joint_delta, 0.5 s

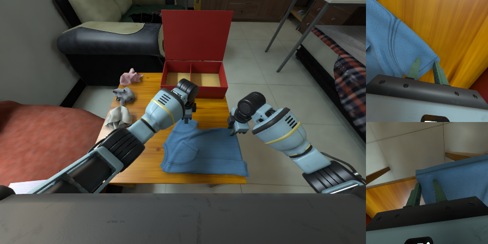R joints 71 33 -41 95 46 -99 -52, 530 -246 554, 0 2 -100, -100 0 0, 30. L joints 88 -10 -45 51 27 -93 -50, 604 -18 555, 2 0 -100, 100 -1 2, 32. Torso joints 222. Base. Head 0 58. Camera 238 0 1106, 53 0 -85, 0 -100 0

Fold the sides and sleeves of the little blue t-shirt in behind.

R498499498496498505498494 L501499500492501504497492 B500500500
